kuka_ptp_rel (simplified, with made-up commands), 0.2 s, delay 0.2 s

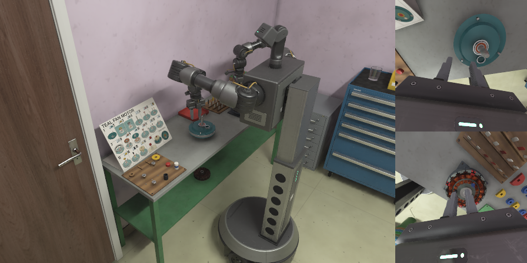R joints 107 53 -119 117 -71 2 -75, 449 -368 184, 0 1 -100, 73 -68 -1, 19. L joints 101 7 -116 98 -64 7 -27, 496 70 157, 0 0 -100, -46 -89 0, 41. Torso joints 806. Base. Camera -487 1381 1121, 50 -67 -55, -80 -59 0

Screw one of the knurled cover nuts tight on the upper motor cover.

R: PTP_REL {A1 0.02, A2 0.06, A3 0.00, A4 0.05, A5 0.00, A6 -0.02, A7 0.00}
L: PTP_REL {A1 -1.22, A2 6.20, A3 -0.84, A4 1.61, A5 0.21, A6 -2.28, A7 3.09}
